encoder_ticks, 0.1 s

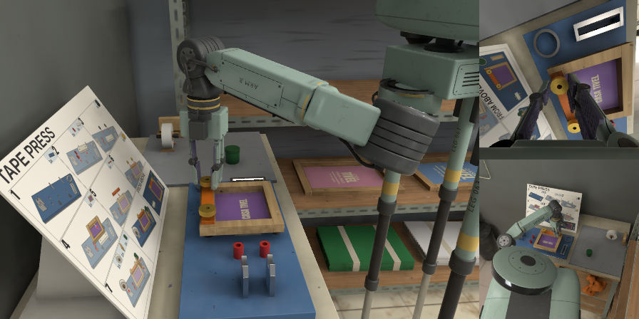R joints -50 105 74 104 71 101 65, 687 -38 943, 0 0 -100, -84 55 0, 29. Torso joints 584. Base. Camera 864 662 1311, -31 -86 -42, -94 34 0
1478,3247,2889,3233,2854,3199,2790,29,584,0,0,2048

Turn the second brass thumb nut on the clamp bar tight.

1477,3249,2890,3234,2852,3196,3097,20,584,0,0,2048
